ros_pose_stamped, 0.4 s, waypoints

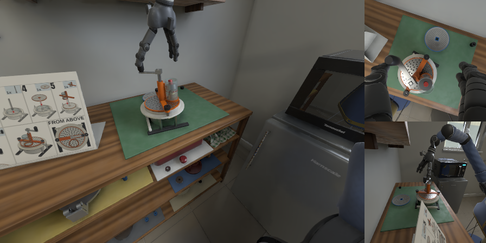R 731 -34 287, 28 20 -94, 58 -81 0, 152, tips 0 -97 174, 15 91 178, -15 90 178. Base. Camera 139 -20 388, 78 -15 -61, -20 -98 0
pose: {position: {x: 0.7307, y: -0.0337, z: 0.2866}, orientation: {x: -0.938, y: -0.300, z: -0.164, w: 0.053}}
gripper: {position: 0.1523}
thumb: {thumb_x: 0.0000, thumb_y: -0.0968, thumb_z: 0.1743}
index: {index_x: 0.0152, index_y: 0.0906, index_z: 0.1778}
middle: {middle_x: -0.0152, middle_y: 0.0901, middle_z: 0.1781}
base: {forward: 0.0000, left: 0.0000, turn_left: 0.000}

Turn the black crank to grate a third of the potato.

pose: {position: {x: 0.7952, y: -0.0866, z: 0.2861}, orientation: {x: -0.939, y: -0.294, z: -0.169, w: 0.056}}
gripper: {position: 0.1501}
thumb: {thumb_x: 0.0000, thumb_y: -0.0917, thumb_z: 0.1771}
middle: {middle_x: -0.0152, middle_y: 0.0905, middle_z: 0.1780}
base: {forward: 0.0002, left: -0.0001, turn_left: 0.000}
